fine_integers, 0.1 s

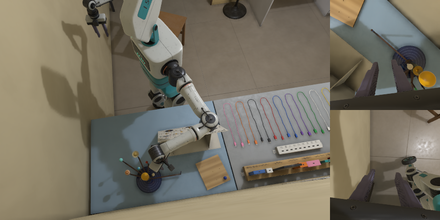R 240 -460 301, 0 0 -100, -87 49 0, 52. L 357 568 225, -4 8 -100, 90 43 0, 34. Base. Camera 393 752 1395, -18 -37 -91, -85 53 -5
24028,-46003,30082,-15859,27098,10,5164,35680,56816,22507,-16350,-25896,-770,3379,0,0,0

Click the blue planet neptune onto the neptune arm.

24041,-46028,30085,-15862,27103,-3,5164,31227,60678,20906,-17169,-25199,-952,3379,5,2,3
